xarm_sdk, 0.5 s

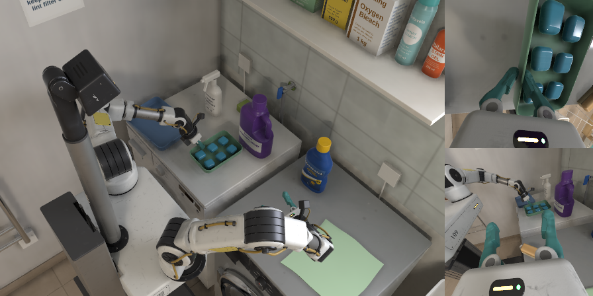R 388 -209 339, 7 100 -7, 100 -7 1, 72. L 475 293 83, 37 -22 -90, -5 -97 22, 2. Camera -213 -671 1478, 41 49 -77, 78 -63 1
right.set_servo_cartesian([387.6, -208.7, 339.4, 172.5, -85.9, 93.5])
right.set_gripper_position(850)
left.set_servo_cartesian([474.8, 293.3, 82.5, 166.2, -21.6, 2.3])
left.set_gripper_position(25)

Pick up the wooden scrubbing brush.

right.set_servo_cartesian([412.5, -175.9, 303.2, 225.5, -73.3, 36.4])
left.set_servo_cartesian([474.5, 293.5, 83.7, 165.6, -22.0, 2.5])
left.set_gripper_position(0)
